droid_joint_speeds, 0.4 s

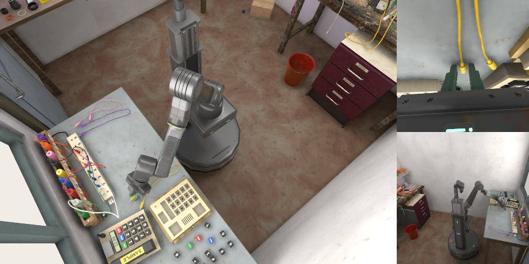R joints 62 39 85 -24 26 -142, 270 -605 16, 9 -54 -84, 99 15 1, 21. Torso joints 282. Base. Camera 617 -469 1155, -34 23 -91, 60 80 -2

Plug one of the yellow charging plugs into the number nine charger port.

[0.00, 0.00, 0.00, 0.01, 0.00, -0.01, 1.00, 0.000, 0.000, 0.000, 0.000]
